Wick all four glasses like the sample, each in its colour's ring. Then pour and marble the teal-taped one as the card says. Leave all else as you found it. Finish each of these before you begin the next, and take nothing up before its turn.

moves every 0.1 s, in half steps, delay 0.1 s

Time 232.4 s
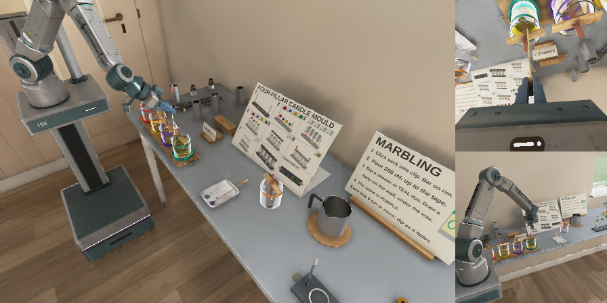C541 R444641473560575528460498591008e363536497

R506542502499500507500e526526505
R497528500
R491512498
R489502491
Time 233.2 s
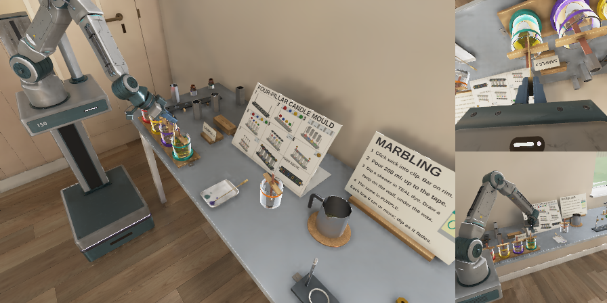C541 R444649471557577528460497591008e366540496

R501482493
R500482500
R499482502
R496482505
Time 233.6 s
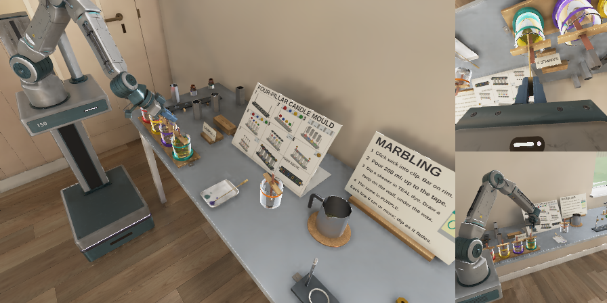C541 R444645470557577528460497591008e365538497

R497484508
R496488512
R497492513
R498498516
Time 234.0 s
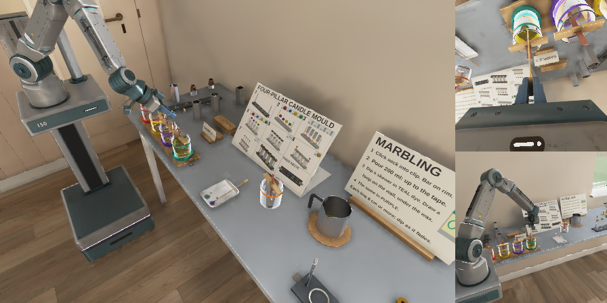C541 R443642472557577528460497591008e363536498

R499506514
R500512513
R501516508
R502516504
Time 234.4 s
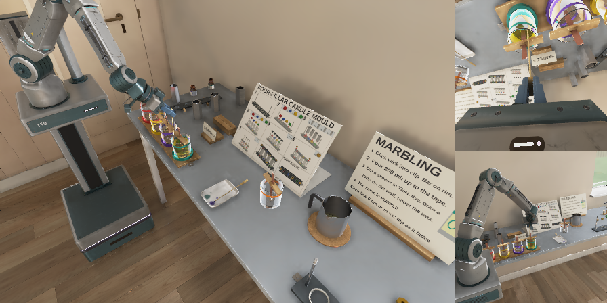C541 R443644474557577528460497591008e363536499

R506514499
R510510497
R511506499
hold
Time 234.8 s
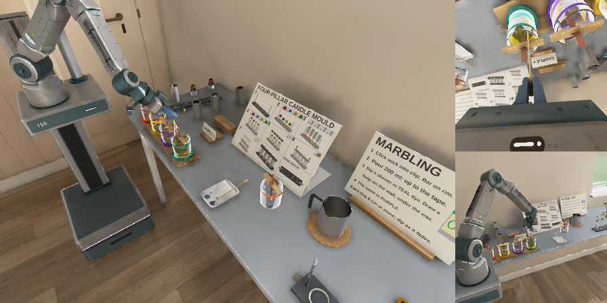C541 R444646474557577528460497591008e365538498

hold
R500500500
hold
hold
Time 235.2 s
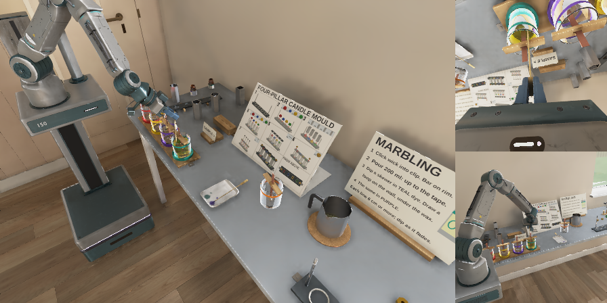C541 R445647474557577528460497591008e365538498

hold
R494480495501502496500e489488504
R489458489502502491500e476476502
R486444489501500488500
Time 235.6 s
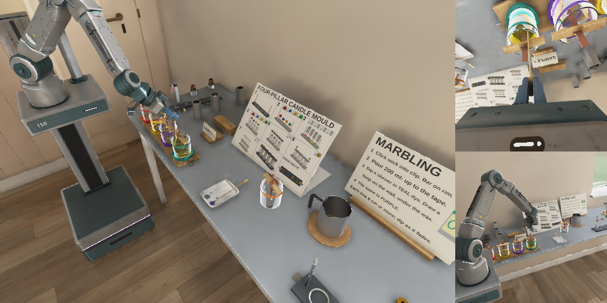C541 R444644474559576528460497592008e363536498

R489440489500500490500
R489436494502500491500
R488434499501500496500
R488450503494500511500
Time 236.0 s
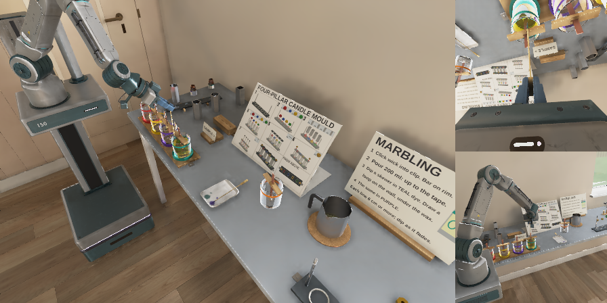C541 R442631472564572528460499592008e355529498

R484476508488500529500
R477506513482502547500e509502560
R472528514476504557500e532520576
R469538514473504565500e552540583
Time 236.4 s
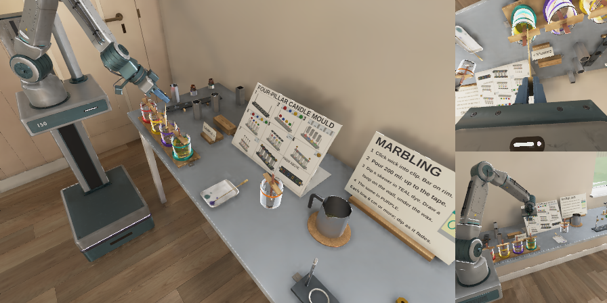C541 R437628474545587520461499592008e356528509

R467540510473506568500e565560583
R465540509470506571500
R465538509472506572500
R468536508474504573500
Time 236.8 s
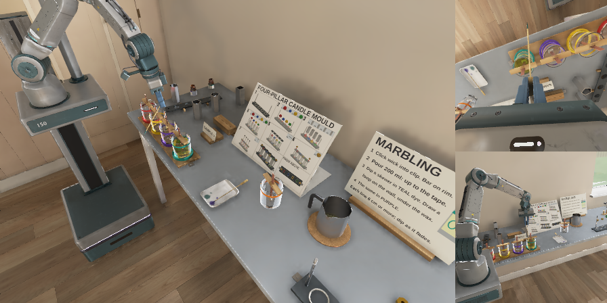C541 R431636476499600500464500593008e369543525

R469536507476504570500e572614531
R474536505477504566500e565616517
R478534506481504557500e555610504
R485526503487504540500
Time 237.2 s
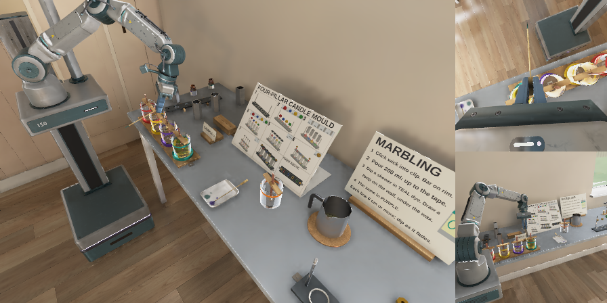C541 R425643478452586483467500594008e383566529

R492518501493502525500
R494508501496500512500
hold
hold
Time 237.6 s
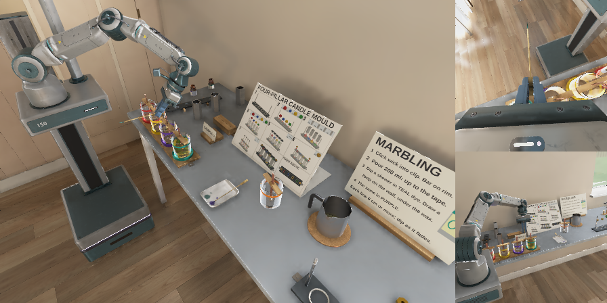C541 R423647478439576479468500595008e386573528

R500500500
hold
hold
hold
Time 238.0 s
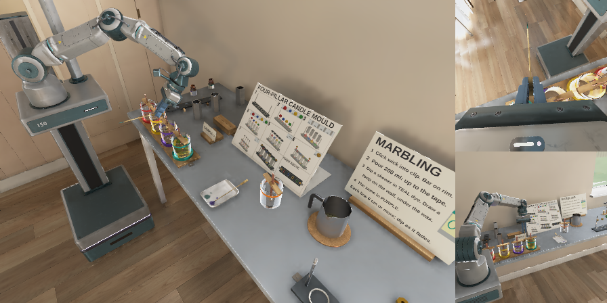C541 R423647478439576479468500595008e386573528

R500502500
hold
hold
hold
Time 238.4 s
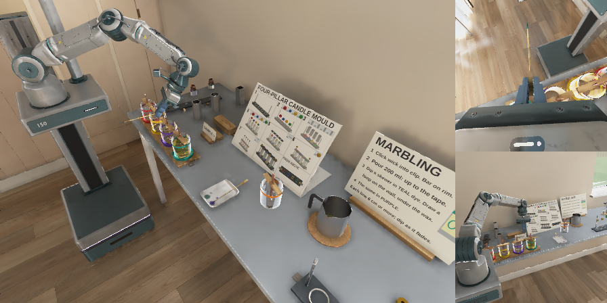C541 R423647478439576479468500595008e386573528

B502500501
B508500503
R501500498 B518500506
B528500510
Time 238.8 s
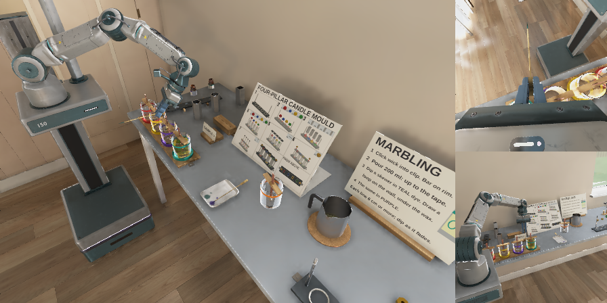C541 R424647477439577479468500595008e388573526

B537500513
B544501516
B552501518
B558501520
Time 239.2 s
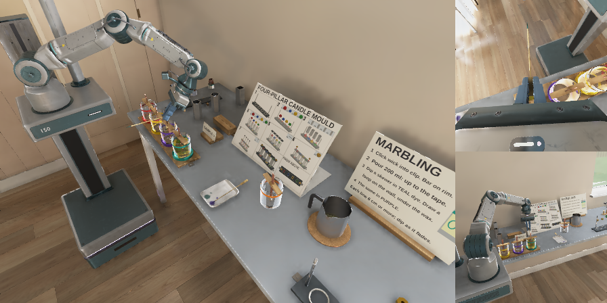C541 R436647470440577476464500593008e398574516

B564501520
R500500500 B567501523
B570502524
B572502525
